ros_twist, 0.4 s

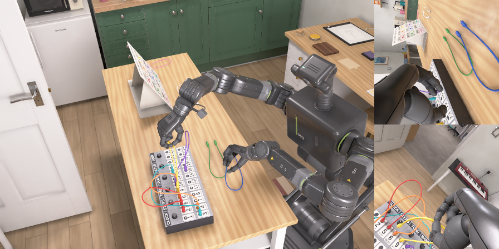R 674 -126 322, 0 0 -100, 100 -1 0, 0, tips 18 39 107, 19 52 108, 7 45 62, -10 43 56, -22 42 51. L 460 -76 139, 60 -18 -78, 28 96 -2, 24, tips 15 -27 124, 23 -66 125, 7 -66 126, -10 -40 66, -22 -39 59. Base. Camera 1051 780 1213, -34 -70 -63, -87 49 -6

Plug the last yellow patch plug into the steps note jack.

right_twist: {linear: {x: -0.157, y: 0.088, z: -0.001}, angular: {x: 0.00, y: 0.00, z: 0.00}}
right_gripper: {position: 0.000}
right_thumb: {thumb_x: 0.000, thumb_y: 0.000, thumb_z: 0.000}
right_index: {index_x: 0.000, index_y: 0.000, index_z: 0.000}
right_middle: {middle_x: 0.000, middle_y: 0.000, middle_z: 0.000}
right_ring: {ring_x: 0.000, ring_y: 0.000, ring_z: 0.000}
right_little: {little_x: 0.000, little_y: 0.000, little_z: 0.000}
left_twist: {linear: {x: -0.091, y: 0.094, z: -0.016}, angular: {x: -0.04, y: -0.22, z: 0.00}}
left_gripper: {position: 0.024}
left_thumb: {thumb_x: 0.000, thumb_y: 0.000, thumb_z: 0.000}
left_index: {index_x: 0.000, index_y: 0.000, index_z: 0.000}
left_middle: {middle_x: 0.000, middle_y: 0.000, middle_z: 0.000}
left_ring: {ring_x: 0.000, ring_y: 0.000, ring_z: 0.000}
left_little: {little_x: 0.000, little_y: 0.000, little_z: 0.000}
cmd_vel: {linear: {x: 0.000, y: 0.000}, angular: {z: 0.000}}
